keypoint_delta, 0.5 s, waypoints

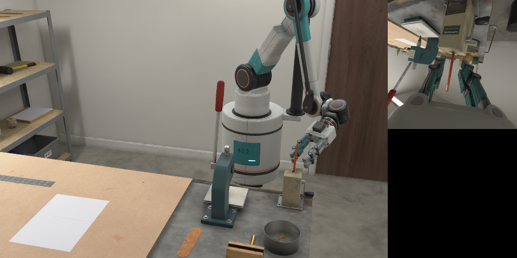R 360 661 1241, -67 42 -61, 68 0 -74, 40. Camera 837, -1 40 92, 100 2 0

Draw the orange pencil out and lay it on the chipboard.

R490500492500500500500501500
